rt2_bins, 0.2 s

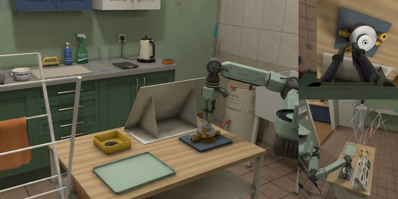R 630 -244 113, 0 0 -100, 17 98 0, 21. Base. Camera 95 1178 681, 50 -81 -31, -85 -53 3

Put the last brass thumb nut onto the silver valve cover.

0 128 129 125 128 128 128 219 128 128 128
